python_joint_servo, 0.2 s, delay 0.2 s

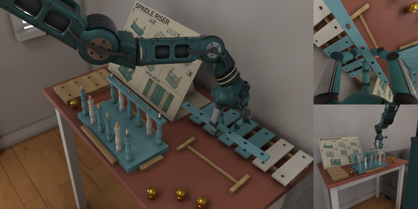R joints 17 42 44 -23 -53 -142, 623 -199 134, 0 0 -100, -69 72 0, 30, tips 0 -23 153, 20 12 154, -20 12 152. Torso joints 768. Base. Camera 114 -722 763, 38 69 -62, 88 -48 1
arm.servo_j([0.290, 0.739, 0.776, -0.410, -0.927, -2.477])
arm.gripper.move(0.030)
arm.move_thumb(0.000, -0.023, 0.153)
arm.move_index(0.020, 0.012, 0.154)
arm.move_middle(-0.020, 0.012, 0.152)
torso.move(0.768)
base.move(0.000, 0.000, 0.000)

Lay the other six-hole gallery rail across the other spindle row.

arm.servo_j([0.286, 0.706, 0.900, -0.388, -1.012, -2.515])
arm.gripper.move(0.016)
arm.move_thumb(0.000, -0.022, 0.153)
arm.move_index(0.015, 0.008, 0.152)
arm.move_middle(-0.017, 0.010, 0.151)
